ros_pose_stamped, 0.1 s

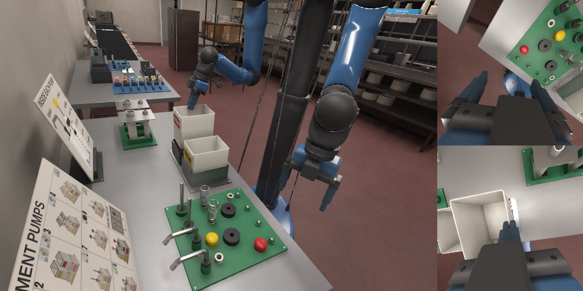R 385 -294 225, 30 -16 -94, -47 -88 0, 3. L 601 279 221, 0 0 -100, 0 -100 0, 94. Base. Camera 1070 318 589, -72 -46 -52, -59 81 9
right_pose: {position: {x: 0.3848, y: -0.2942, z: 0.2246}, orientation: {x: 0.955, y: -0.238, z: 0.169, w: 0.042}}
right_gripper: {position: 0.0025}
left_pose: {position: {x: 0.6006, y: 0.2795, z: 0.2211}, orientation: {x: -1.000, y: 0.000, z: 0.000, w: 0.000}}
left_gripper: {position: 0.0940}
base: {forward: 0.0000, left: 0.0000, turn_left: 0.000}

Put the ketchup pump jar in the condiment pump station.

right_pose: {position: {x: 0.3859, y: -0.2936, z: 0.2179}, orientation: {x: 0.955, y: -0.239, z: 0.169, w: 0.038}}
right_gripper: {position: 0.0000}
left_pose: {position: {x: 0.6006, y: 0.2796, z: 0.2211}, orientation: {x: -1.000, y: 0.000, z: 0.000, w: 0.000}}
base: {forward: 0.0002, left: 0.0001, turn_left: 0.000}
